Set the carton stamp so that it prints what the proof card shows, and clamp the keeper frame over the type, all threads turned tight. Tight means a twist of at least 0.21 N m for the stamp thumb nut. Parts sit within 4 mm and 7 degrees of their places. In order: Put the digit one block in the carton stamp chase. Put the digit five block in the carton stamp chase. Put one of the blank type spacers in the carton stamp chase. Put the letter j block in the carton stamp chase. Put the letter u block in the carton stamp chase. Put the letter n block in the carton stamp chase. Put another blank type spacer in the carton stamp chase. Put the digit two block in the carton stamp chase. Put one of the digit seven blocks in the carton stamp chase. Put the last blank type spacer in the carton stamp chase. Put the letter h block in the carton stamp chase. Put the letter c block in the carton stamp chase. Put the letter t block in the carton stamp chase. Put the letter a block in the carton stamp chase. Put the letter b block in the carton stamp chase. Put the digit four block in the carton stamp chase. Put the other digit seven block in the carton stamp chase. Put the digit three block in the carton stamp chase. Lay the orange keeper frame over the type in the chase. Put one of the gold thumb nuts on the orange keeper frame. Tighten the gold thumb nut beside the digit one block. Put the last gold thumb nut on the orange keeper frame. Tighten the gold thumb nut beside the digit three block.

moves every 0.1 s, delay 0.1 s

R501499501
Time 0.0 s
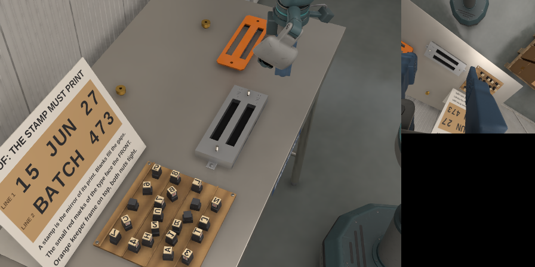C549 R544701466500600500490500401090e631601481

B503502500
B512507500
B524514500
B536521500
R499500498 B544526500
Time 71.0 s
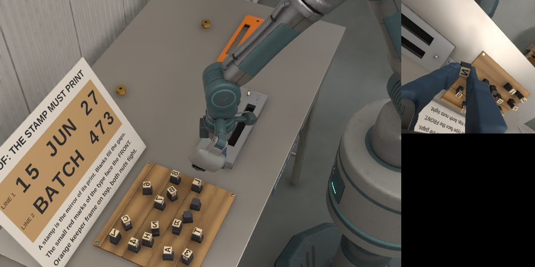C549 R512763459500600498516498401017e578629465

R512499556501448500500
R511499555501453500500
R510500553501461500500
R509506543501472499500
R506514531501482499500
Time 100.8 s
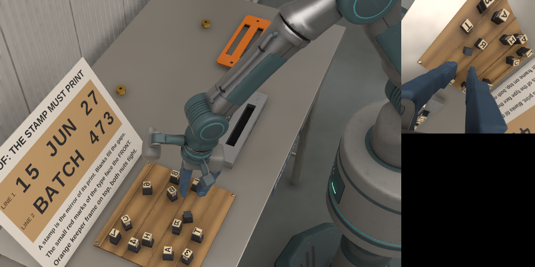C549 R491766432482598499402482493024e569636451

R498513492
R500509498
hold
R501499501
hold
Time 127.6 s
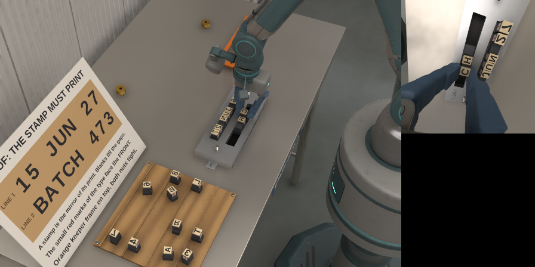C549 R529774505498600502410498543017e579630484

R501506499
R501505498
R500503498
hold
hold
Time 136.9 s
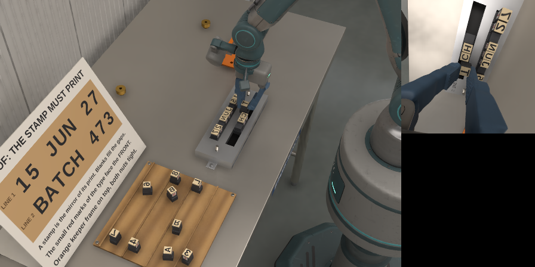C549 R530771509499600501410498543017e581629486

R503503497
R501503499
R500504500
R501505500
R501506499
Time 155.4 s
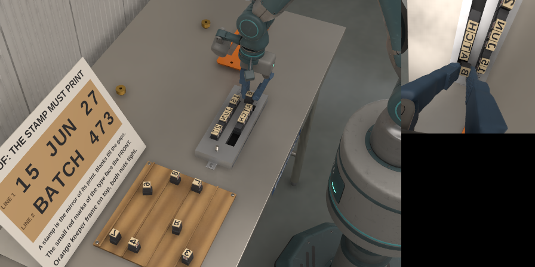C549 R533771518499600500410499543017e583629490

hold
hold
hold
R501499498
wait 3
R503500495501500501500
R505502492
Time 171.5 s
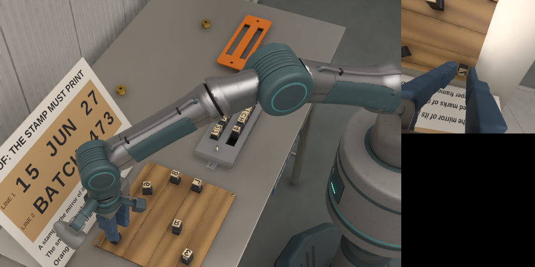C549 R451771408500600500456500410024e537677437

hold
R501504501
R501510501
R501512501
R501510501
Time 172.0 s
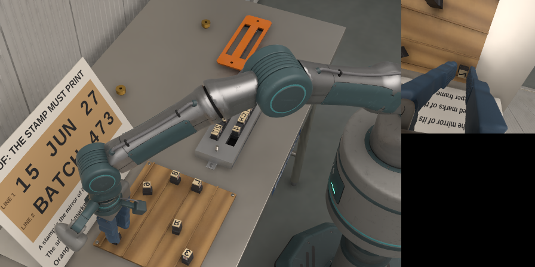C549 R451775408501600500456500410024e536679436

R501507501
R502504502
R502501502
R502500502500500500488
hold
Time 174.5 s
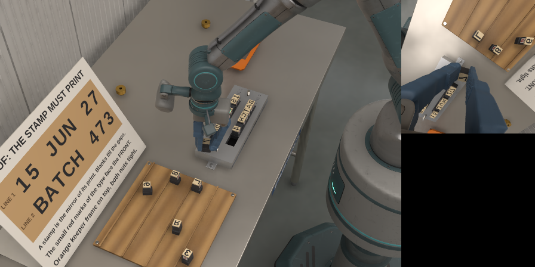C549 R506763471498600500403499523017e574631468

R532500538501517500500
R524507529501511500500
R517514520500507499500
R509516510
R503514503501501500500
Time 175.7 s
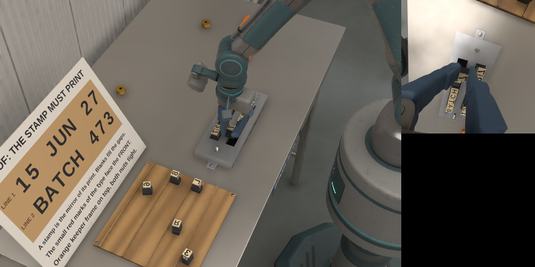C549 R517771485499600501409499542017e575630475

hold
hold
hold
R505500500
R509500500501500499500
R507501499
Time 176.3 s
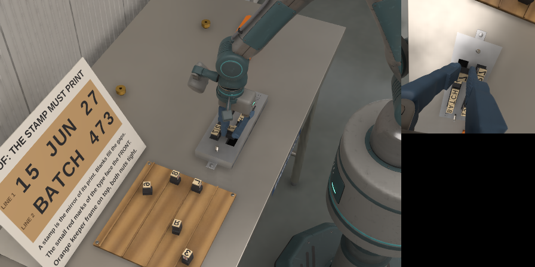C549 R519771485499600501409499543017e576630474

R503502499
R501503500
R501504500
R501505500
R501506500
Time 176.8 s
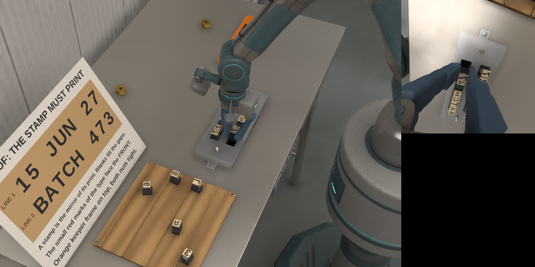C549 R520774484500600501409499542017e574631474

R501506501
R501505501
R501503500
hold
R501499500
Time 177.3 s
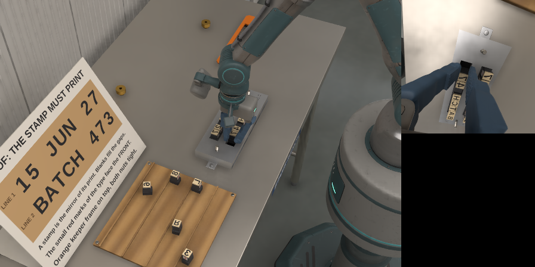C549 R520776485500600501409499542017e572632475

hold
R501499500500500500510
R501499500500500500508
hold
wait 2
R500497500
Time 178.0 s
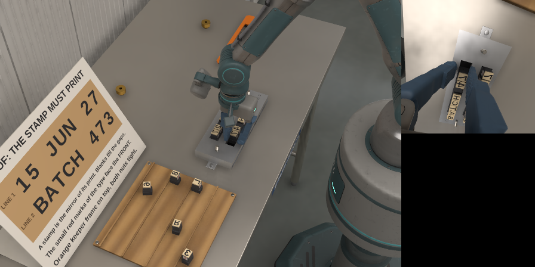C549 R520776485500600501409499542025e572632475

R500494500
R500485499
R499476496500499500500
R494474481500495500500
R489479464500489500500
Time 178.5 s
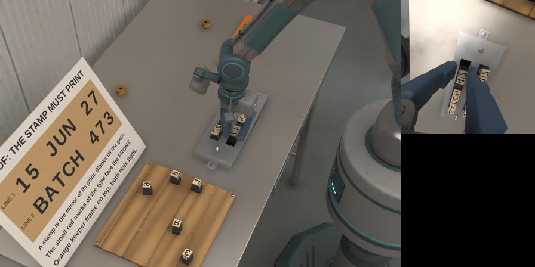C549 R519770484500600501409499542025e576630474

R485489450500483500500
R482496444500478500500
R482499442500472499500
R482499442499469499500
R482499442499466500500
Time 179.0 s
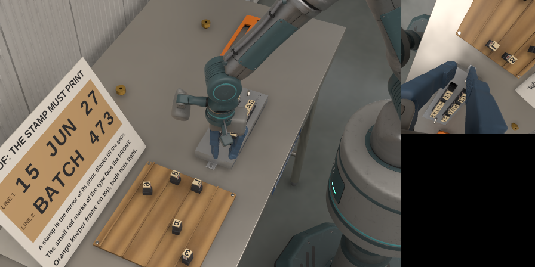C549 R510765459500600502400500508025e575630462

R482499443499464500500
R482500443498464500500
R481500443498465499500
R482499443498468499500
R482499444498471500500
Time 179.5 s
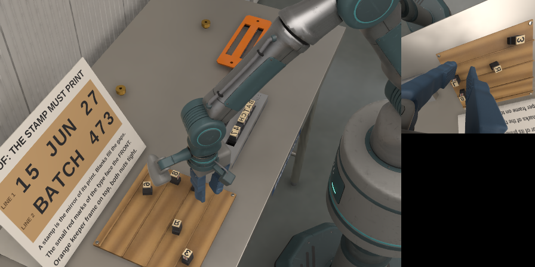C549 R500765428500600502416501446025e568637448

R484499448498475500500
R485500454499481500500
R488505464499487500500
R492510474498491501500
R496513486498495501500
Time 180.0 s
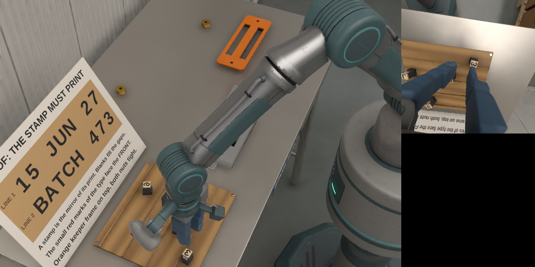C549 R490767400501600501447502415025e560648433

R499512495
R500507499
R501501501500500500500
R501499501
hold
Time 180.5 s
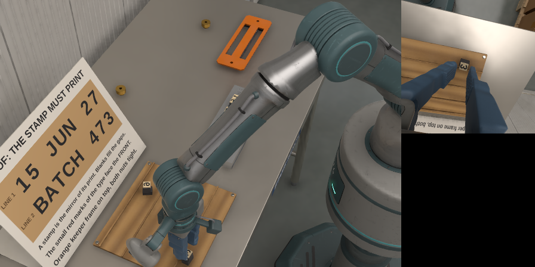C549 R489771397501600500449501414025e558650432

hold
R501504501
R501509501
R501512501
R501510501
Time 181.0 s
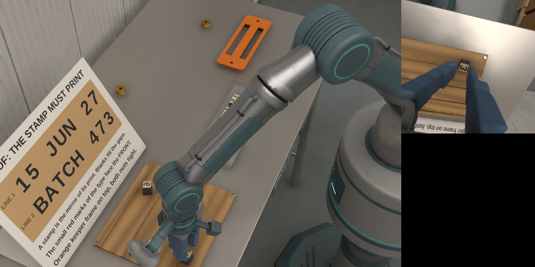C549 R489775397501600500449501414025e557652431

R501507501
R501504502
R502502502
R502500502500500500488
hold
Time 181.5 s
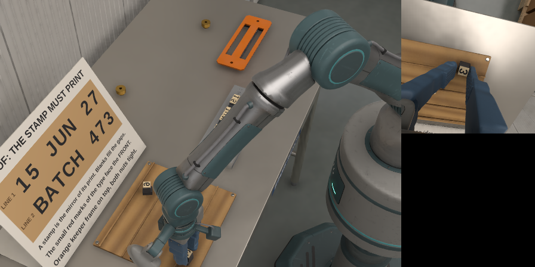C549 R489778397501600500449501414025e556653431

hold
hold
R501497501
R501487501499500501495
R502475502499499501500
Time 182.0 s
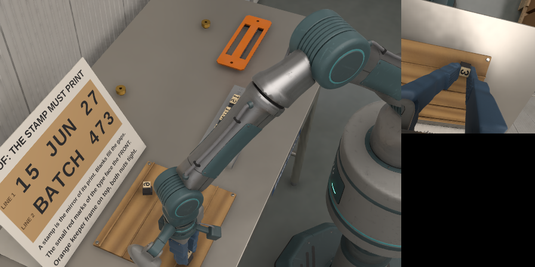C549 R490777397501600500449501414017e556653431

R505465511500496500500
R510463522500493499500
R516475538500485499500
R522491550500477499500
R523498556500470500500
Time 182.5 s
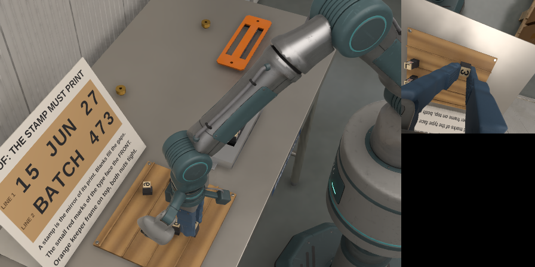C549 R495763409500600499465500406017e564642438

R524499557501465500500
R525499556501461499500
R524499556500458499500
R523499557500457500500
R524499557500458500500
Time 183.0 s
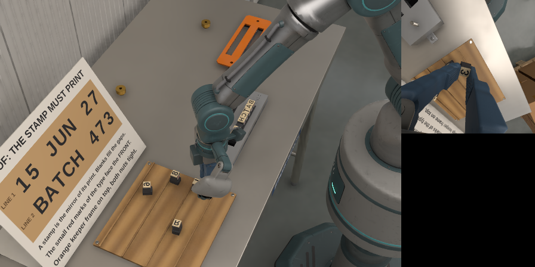C549 R509763443501600498542498409017e574631456

R524498556501461499500
R523499555501465499500
R522499551501471500500
R520500546501478500500
R515507535501485500500
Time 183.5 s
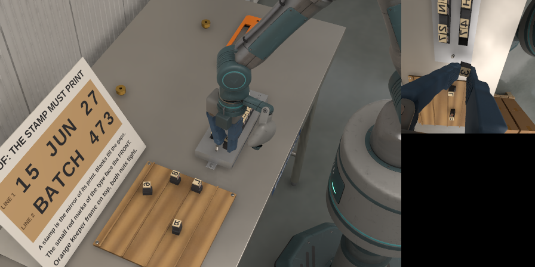C549 R521763471501600498586498450017e582627468

R509515524501490499500
R505517512
R502514504
R501507500500500501500
hold
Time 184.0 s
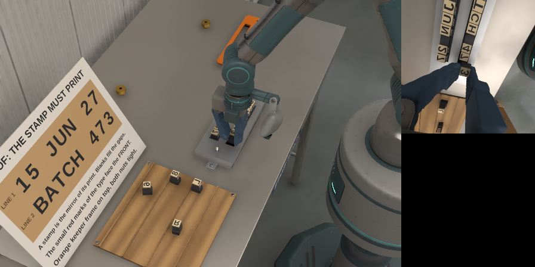C549 R523771477502600499590497457017e578629471

hold
hold
R498501504
R496503507
R497503505
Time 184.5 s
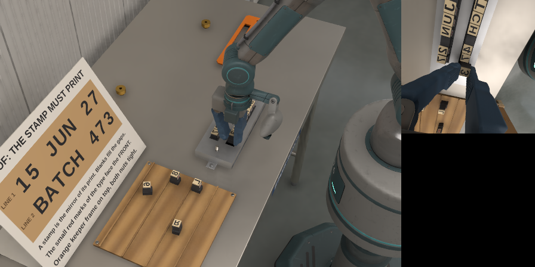C549 R523771478502600499590498458017e577629472

R500503502
R501503500
R501503500
R501505500
R501506500
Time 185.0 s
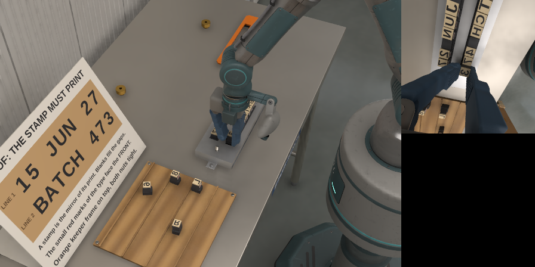C549 R522774479502600499590498457017e575631473

R501506500
R501505500
R501503500
hold
hold
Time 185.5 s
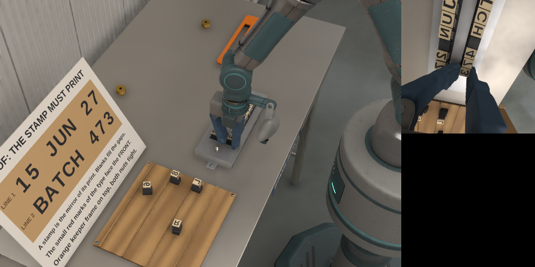C549 R522777479502600499590498457017e572632473

hold
R501499499500500500510
R501499499500500500507
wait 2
R502498500
R502497500
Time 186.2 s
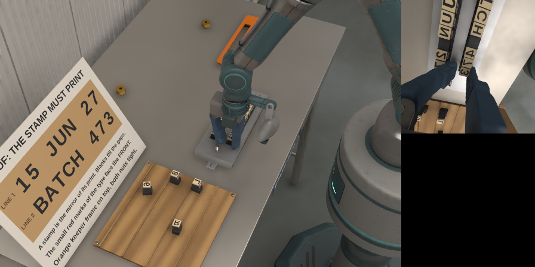C549 R522777479502600499590498457024e572632473

R502490499
R501479499
R501471509501504501540
R502470526501511501540
R502477543500521501540
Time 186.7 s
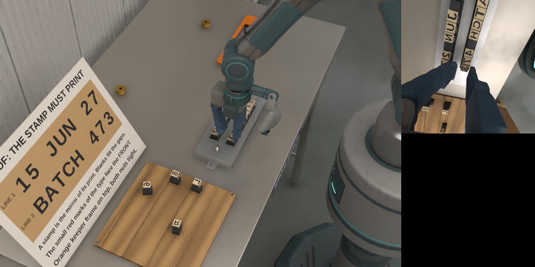C549 R522767482501600500588499453024e579628473

R502489556500531501540
R502497562500540502537
R502500563500548503500
R502500561500552503500
R502500558500554503500
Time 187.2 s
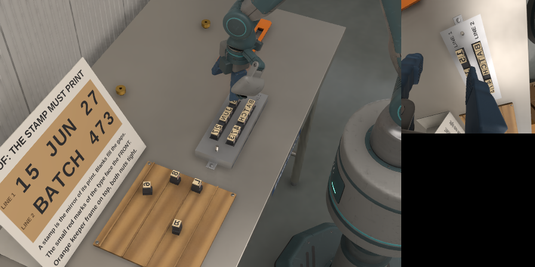C549 R523763513496600499537500407090e583628484

R502499555500555504500
R502499553499555504500
R501499552498555505500
R501499553498555505500
R501499554497554505500
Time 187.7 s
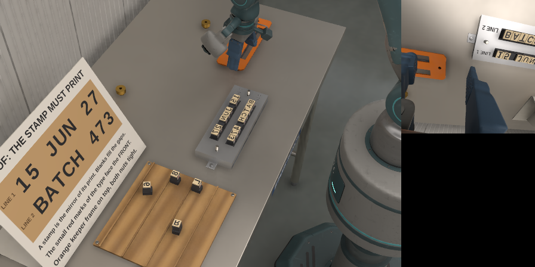C549 R524763542490599501439495421090e583631498

R501499556496554505500
R502499559496553505500
R502499561496550505500
R502501559496544505500
R502503555497535504500
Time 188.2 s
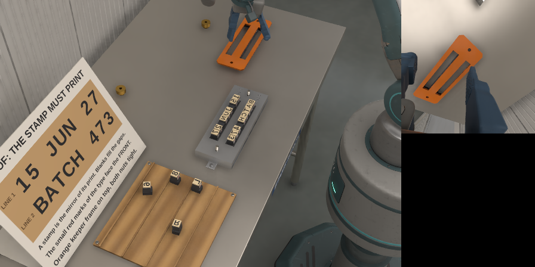C549 R525763578484599505402483515090e583641516

R502509544498525503500
R501518529499516502500
R500522516500509501500
R500519506
R501512501
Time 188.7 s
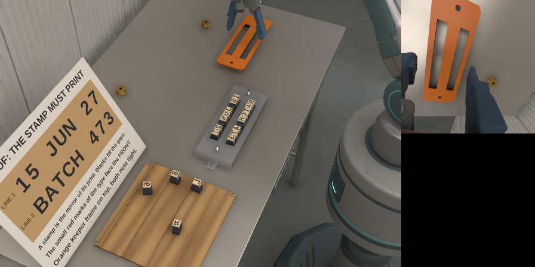C549 R525772593483598506411482542090e581649526

hold
R501500499501500500500
hold
hold
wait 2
R501498498
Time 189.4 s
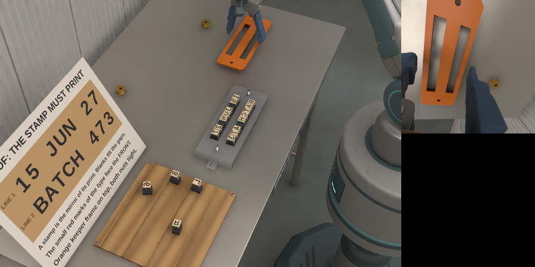C549 R525774593483598508411481542090e580651527

hold
hold
hold
R501505499
R502511498
R502513498
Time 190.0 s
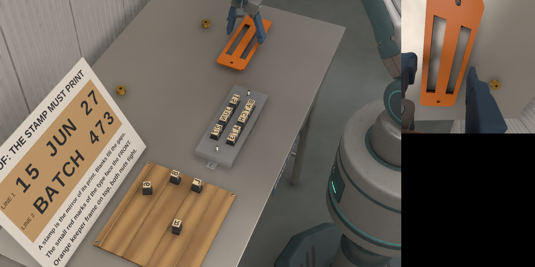C549 R525776592483598508411481542090e580651527

R502510499
R501507499
R501504499
hold
R501499499
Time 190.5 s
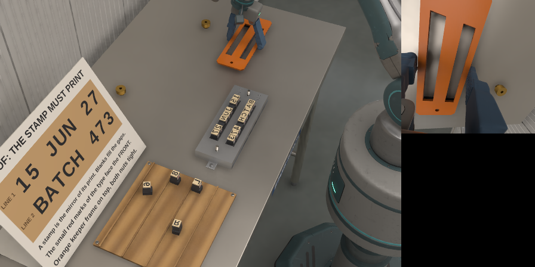C549 R526781592483598508411481542090e579654529

R501498499500500500485
hold
hold
hold
R501497499
R501489499
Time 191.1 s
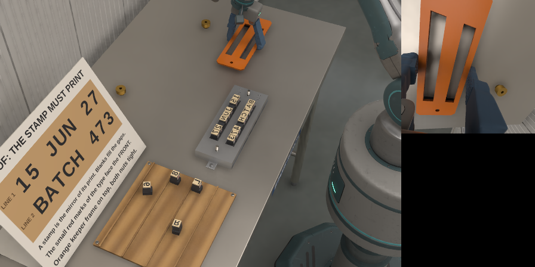C549 R526781592483598507411482542088e579654529

R501479498
R500468494
R499463488
R497471473500500500500
R495485459
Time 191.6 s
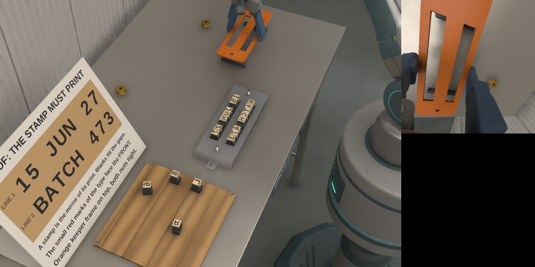C549 R525769590483598508411481542088e582647524

R493494452
R494497451
R494498451
R494498451
R494498451
